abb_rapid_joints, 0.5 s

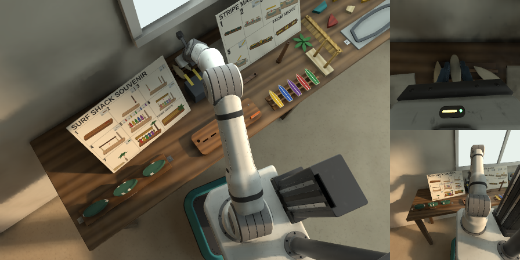R joints 98 56 82 -145 -20 -56, 7 -718 35, 14 -43 -89, -95 -31 0, 26. Torso joints 541. Base. Camera 207 -57 1184, -11 -28 -96, -93 38 -1
MoveAbsJ [97.7,55.9,82.2,-145.5,-20.4,-56.4], vmax, fine, tool0;
g_MoveTo 25.8;
Set_torso [541.3];
Set_base [0.0,0.0,0.0];

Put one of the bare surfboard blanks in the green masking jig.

MoveAbsJ [99.1,49.3,89.8,-123.5,-17.6,-78.6], vmax, fine, tool0;
g_MoveTo 22.6;
Set_base [0.1,0.0,0.0];
